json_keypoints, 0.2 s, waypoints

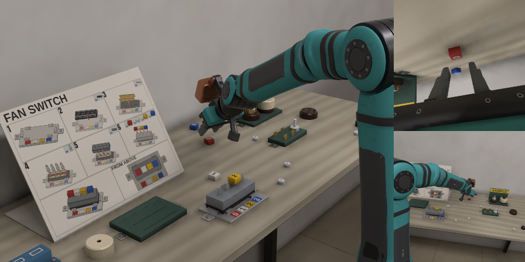R 704 -382 45, 64 -30 -71, 42 91 0, 36. Camera -122 951 715, 50 -77 -39, -84 -54 -3
{"arm": {"points": [627.6, -346.3, 130.3, 692.4, -407.4, 45.1, 716.0, -356.4, 45.1]}}

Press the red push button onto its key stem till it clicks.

{"arm": {"points": [626.2, -348.0, 102.6, 691.5, -408.5, 17.3, 714.7, -357.3, 17.3]}}
